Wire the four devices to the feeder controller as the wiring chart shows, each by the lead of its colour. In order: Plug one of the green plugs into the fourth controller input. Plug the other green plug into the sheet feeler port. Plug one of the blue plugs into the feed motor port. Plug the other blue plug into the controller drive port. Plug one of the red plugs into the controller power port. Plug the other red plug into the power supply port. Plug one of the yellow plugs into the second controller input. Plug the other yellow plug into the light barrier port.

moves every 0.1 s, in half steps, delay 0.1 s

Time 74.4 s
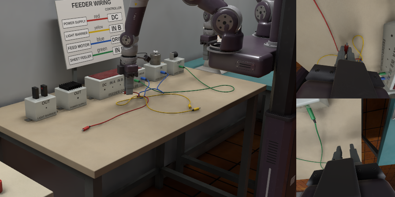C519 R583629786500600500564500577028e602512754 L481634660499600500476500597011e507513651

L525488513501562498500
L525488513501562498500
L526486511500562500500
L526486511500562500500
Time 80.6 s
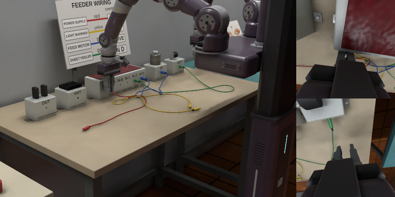C519 R569629783500600500563500577028e587512750 L458640679501600499566500575011e492526660

L484500512
L481500513
hold
hold
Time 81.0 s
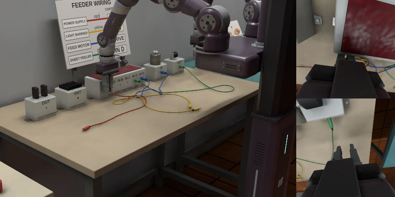C519 R569629782500600500563500577028e587512751 L457640681501600499566500575011e491527661

L494498504
L499498497
L502498496
L504498495
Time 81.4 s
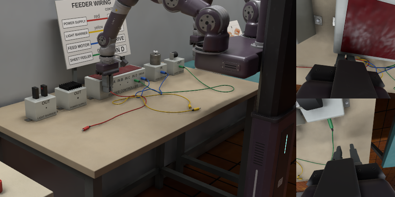C519 R569629783500600500563500577028e587512751 L457640681500600500566500575011e492526661

L504498495
hold
hold
L504498495500500500518
hold
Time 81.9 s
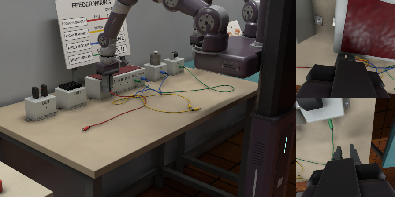C519 R569629783500600500564500577028e588511750 L457640681499600500566500575011e492525660

hold
hold
L501492498
L503482499
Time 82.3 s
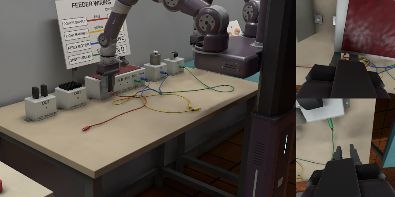C519 R569629783500600500563500577028e587512750 L457640680500600500566500575029e492525660

L510470491
L525460478
L529460454501490498500
L521474428501474498500
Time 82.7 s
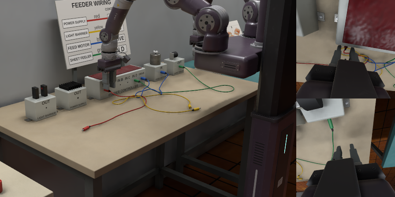C519 R569629783500600500563500577028e587512750 L461632675500600500564500577029e495516657

L503488409500458500500
L485496401498444499500
L473500398498436499500
L470500397498434499500
